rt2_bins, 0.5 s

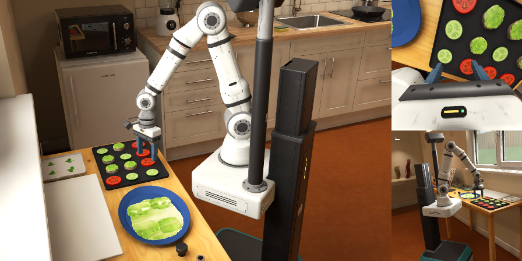R 352 209 74, 1 7 -100, 98 -19 0, 71. Base. Camera -535 1289 870, 47 -76 -45, -85 -52 -1

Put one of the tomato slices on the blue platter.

0 142 105 115 116 133 148 90 128 128 128
